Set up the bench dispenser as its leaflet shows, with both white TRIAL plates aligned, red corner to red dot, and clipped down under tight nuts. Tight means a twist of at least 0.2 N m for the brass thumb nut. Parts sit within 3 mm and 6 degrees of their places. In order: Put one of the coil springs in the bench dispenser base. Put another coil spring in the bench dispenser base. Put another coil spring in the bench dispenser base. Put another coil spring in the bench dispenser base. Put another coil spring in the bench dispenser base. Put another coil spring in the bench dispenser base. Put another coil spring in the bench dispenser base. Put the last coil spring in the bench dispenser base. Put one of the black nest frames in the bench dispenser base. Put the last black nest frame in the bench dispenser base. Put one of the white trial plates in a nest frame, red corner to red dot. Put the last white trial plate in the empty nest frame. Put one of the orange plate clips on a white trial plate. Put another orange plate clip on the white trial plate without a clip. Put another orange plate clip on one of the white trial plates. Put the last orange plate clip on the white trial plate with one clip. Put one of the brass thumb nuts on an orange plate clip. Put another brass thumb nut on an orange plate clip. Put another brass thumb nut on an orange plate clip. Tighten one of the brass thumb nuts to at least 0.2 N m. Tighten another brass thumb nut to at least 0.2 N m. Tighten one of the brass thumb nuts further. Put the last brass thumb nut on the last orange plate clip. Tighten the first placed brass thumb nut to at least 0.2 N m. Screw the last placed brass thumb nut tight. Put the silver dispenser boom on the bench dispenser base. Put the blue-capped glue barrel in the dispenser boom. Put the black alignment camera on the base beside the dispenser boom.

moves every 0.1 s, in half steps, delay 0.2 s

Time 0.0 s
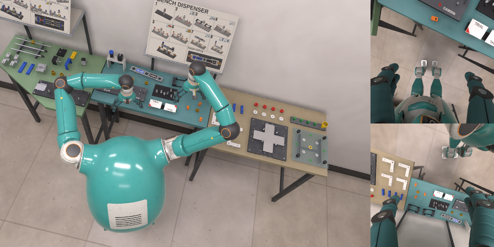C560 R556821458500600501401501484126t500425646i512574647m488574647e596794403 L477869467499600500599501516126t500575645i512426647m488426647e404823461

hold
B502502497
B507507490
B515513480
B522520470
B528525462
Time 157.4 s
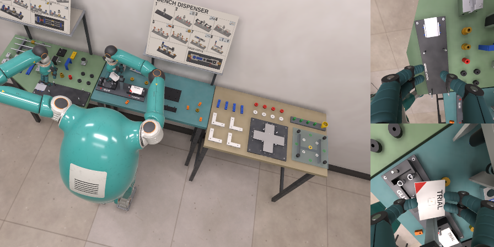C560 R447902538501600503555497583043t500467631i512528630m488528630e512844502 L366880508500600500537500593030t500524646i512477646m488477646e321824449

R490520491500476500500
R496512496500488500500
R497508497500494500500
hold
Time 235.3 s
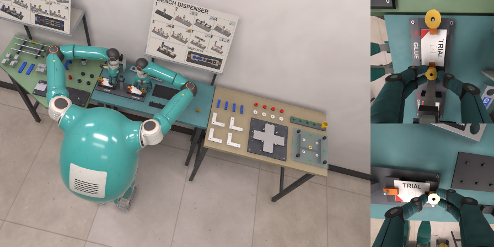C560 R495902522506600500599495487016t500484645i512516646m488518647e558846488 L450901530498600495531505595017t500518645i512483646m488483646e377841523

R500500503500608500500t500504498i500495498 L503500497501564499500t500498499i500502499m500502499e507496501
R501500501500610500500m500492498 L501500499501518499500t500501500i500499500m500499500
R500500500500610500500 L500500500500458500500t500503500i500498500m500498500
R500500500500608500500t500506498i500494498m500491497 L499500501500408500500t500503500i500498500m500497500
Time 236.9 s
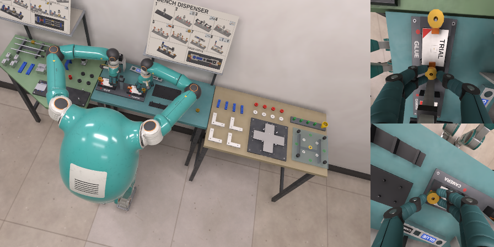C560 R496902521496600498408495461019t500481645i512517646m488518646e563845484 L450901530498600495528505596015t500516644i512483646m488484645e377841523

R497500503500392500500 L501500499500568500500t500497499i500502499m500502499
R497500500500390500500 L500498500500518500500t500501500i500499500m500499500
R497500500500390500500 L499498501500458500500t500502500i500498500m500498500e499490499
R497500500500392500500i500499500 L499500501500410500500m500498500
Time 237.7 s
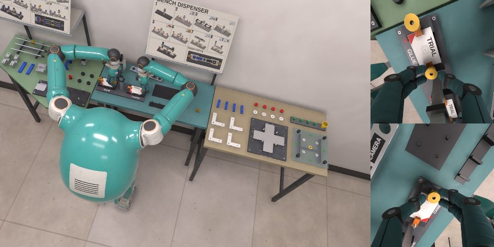C560 R495902522503600496545495411024t500479645i512520647m488520646e559846487 L450901530497600495544505590020t500519645i512481646m488482646e378841523

R498500496500392500500 L499500499500432500500t500477488i500517492m500518493
R500500497499392501500e501498499 L500500497500482500500t500482491i500514494m500513495
R500500497499392501500 L501500499500542500500t500485494i500512496m500512496
R500500497500392500500 L504500498500590500500i500511496e513498503
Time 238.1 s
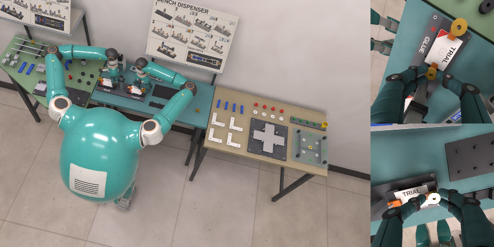C560 R495902522506600499596494474024t500479645i512520647m488520646e558846488 L450901530501600495474505596014t500516644i512484645m488484645e375841522

R501500496500392500500 L504500498500612500500
R503500497500390500500 L504500498500618500500t500485494i500511497m500511497
R501500499500390500500e514496491 L504500498500618500500
R501500499499390501500i500501500 L503500497500608500500t500490496i500507498m500507498
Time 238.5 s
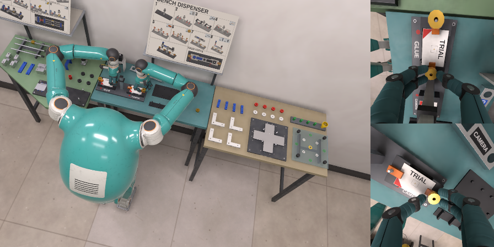C560 R495902521505600503585494553024t500479645i512520647m488520646e559846487 L450901530498600495527505596015t500516645i512484645m488484645e377841523

R504500498499392501500t500499500m500501500 L503500497500568500500t500497499i500503499m500503499
R504502498500392500500t500504500i500496500m500496500 L501500499500520500500t500501500i500500499m500500499
R503500500500392500500t500503499i500497499m500498499 L500500500500458500500t500502500i500498500m500498500
R503500500500398500500t500512496i500490497m500491497e509496492 L499500501500408500500t500502500m500498500
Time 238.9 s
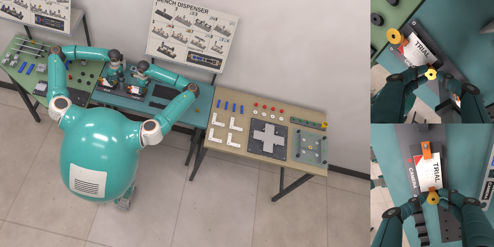C560 R496902521501600506518494598024t500479645i512520647m488520646e562846485 L450901530495600497584505554016t500517645i512484646m488484646e379842523

R501500501500434500500t500502500i500498500m500498500 L496500502500388500500
R500498500500482500500t500509497i500494498m500493498 L496500502500386500500t500498501m500502501e486488495
R500498500500540500500t500515494i500490496m500488496 L497500500499386501500t500493498i500505499m500505499
R497500500500586500500t500512495i500492497m500491497 L497498500500392500500t500485494i500512496m500511496
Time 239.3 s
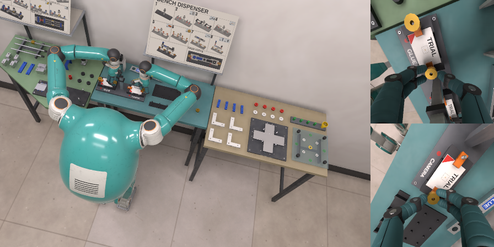C560 R496902521498600505452494587017t500482645i512515646m488517646e564846484 L450901530498600496544505590020t500519645i512482646m488482646e378842523

R497500500500606500500t500510496i500493498 L497500500500432500500t500480490i500515494m500514494
R497498500500610500500t500511496m500491497 L499500499500482500500t500484493i500512496m500511496
R497500500500608500500t500512496i500492498m500490497 L501500499500542500500i500512496
R497500503500608500500t500512495i500492497m500489496 L501500499500590500500t500486494
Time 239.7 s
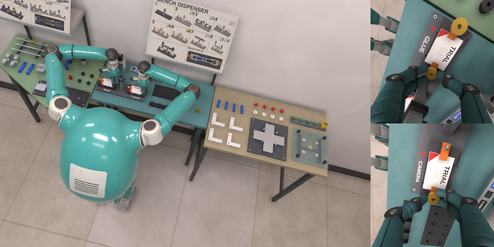C560 R496902521500600506502494600015t500483644i512514645m488517646e563847485 L450901531501600495474505596015t500516644i512484646m488485645e375840522

R497498503500610500500e486494509 L501500499500612500500t500486495i500511496m500509497
R499498501500610500500t500510496i500493498m500490497 L501498499500616500500t500487495m500508497
R499500501500608500500t500509496i500494498m500491497 L501498499500616500500i500510497e516498503
R497500503500608500500t500509497 L501500499501606501500t500490496i500508497m500506498
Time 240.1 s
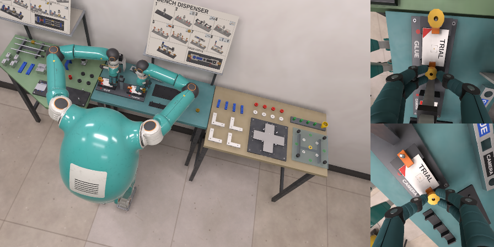C560 R495902521504600504575494566015t500484645i512514646m488517646e560846486 L450901530498600495527505596015t500516644i512484646m488485645e377842523

R499498501500608500500t500506498i500496498m500493498 L501500499500568500500t500497499i500503499m500502499
R499498501500610500500t500505498m500494498 L500500500500518500500t500501500i500499500m500499500
R499500501500610500500t500506498 L499500501500458500500t500502500i500498500m500498500
R499500501500608500500t500507497i500494498m500492497e500494500 L499500501500410500500t500502500i500498500m500498500
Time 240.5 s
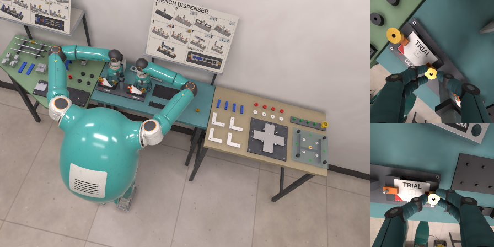C560 R495902522505600500599495490016t500484645i512515646m488517646e559846487 L450901530495600497584506554016t500517645i512483646m488485646e379842523

R499498501500608500500t500508497 L496500502500390500500
R499498501500610500500i500493498m500491497 L496498502500386500500t500498501m500502501
R500498500500610500500 L497498500500384500500t500493498i500505499m500505499e486490495
R500498500501608501500 L497500500500392500500t500484493i500513496m500512496
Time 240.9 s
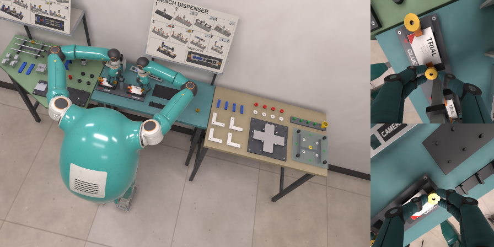C560 R496902522504600496560495420016t500484645i512516646m488518646e558846487 L450901530497600495544506589021t500519645i512481646m488482646e378842523

R500498500501608501500 L497500500500432500500t500478489i500518493m500516493
R500498500500608500500 L499500499500482500500t500482492i500514495m500513495
R499498499500610500500 L499500499500542500500t500484494
R499498499501610501500 L501500499500590500500t500485494i500512496m500510497
